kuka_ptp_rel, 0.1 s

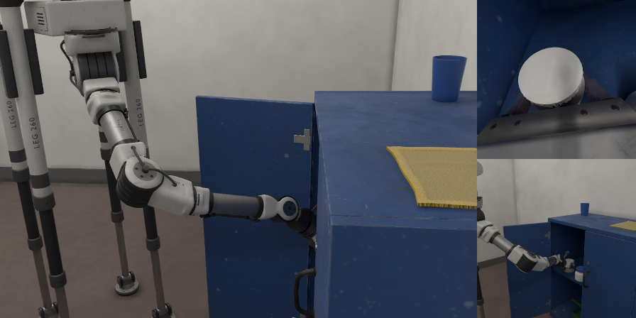R joints 15 56 -103 79 -151 21 33, 749 431 514, 40 72 -57, 88 -48 0, 86. Torso joints 493. Camera 1431 -448 1171, -75 57 -35, 61 79 -3

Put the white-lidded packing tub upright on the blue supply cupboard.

PTP_REL {A1 0.84, A2 0.43, A3 0.00, A4 1.64, A5 0.22, A6 1.00, A7 -0.05}
GRIP(81.4)
